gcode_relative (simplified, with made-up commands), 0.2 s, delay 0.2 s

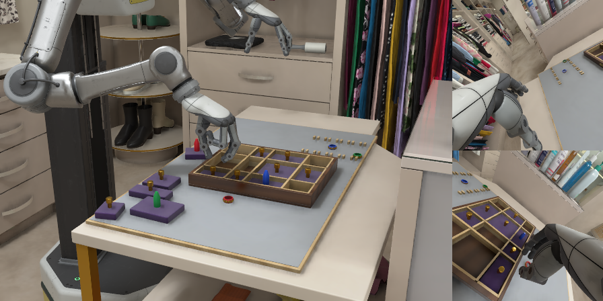R 439 -436 102, 1 -1 -100, 99 -14 1, 24, tips 15 30 134, 26 71 136, 7 71 135, -11 43 72. L 475 105 242, 0 0 -100, -100 0 0, 104, tips 9 10 133, 25 -112 135, 6 -113 135, -11 -113 131. Base. Camera 701 -1606 563, -19 92 -35, 98 20 0

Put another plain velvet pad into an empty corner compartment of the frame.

T1 G91 G1 X-46.4 Y-1.7 Z-1.7 A0.0 B0.0 C0.0 S24.7
